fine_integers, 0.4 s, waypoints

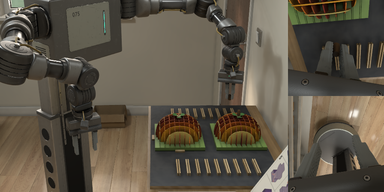R 390 -261 185, 0 0 -100, -38 -93 0, 54. L 486 512 164, 1 0 -100, -92 -40 -1, 13. Base. Camera 1373 -1002 888, -63 67 -39, 73 68 -2
38962,-26101,18533,-30808,6045,16,5410,48627,51211,16360,-26195,17208,-59,1280,0,0,0

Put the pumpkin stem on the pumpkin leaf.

38966,-26136,18545,-30802,6044,8,5410,43594,37321,18877,-26255,17237,13,12,-3,0,-4
